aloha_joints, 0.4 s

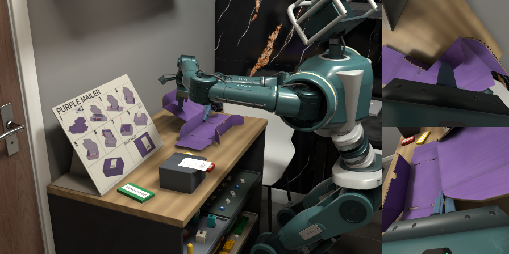R joints 61 28 -57 62 -69 76 -73, 559 -71 802, -9 81 -58, 100 8 -4, 3. L joints 95 21 -92 75 -93 75 -97, 595 62 881, 27 -15 -95, 45 -86 26, 0. Torso joints 270. Base. Camera -313 1514 1489, 47 -80 -37, -86 -51 -1
[1.660, 0.369, -1.605, 1.307, -1.623, 1.309, -1.685, 0.00, 1.064, 0.480, -0.997, 1.087, -1.201, 1.323, -1.266, 0.02, 0.270, 0.000, 0.000, 0.000]

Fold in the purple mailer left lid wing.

[1.632, 0.318, -1.631, 1.246, -1.651, 1.286, -1.773, 0.00, 1.064, 0.475, -1.001, 1.083, -1.203, 1.327, -1.276, 0.00, 0.270, 0.000, 0.000, 0.000]
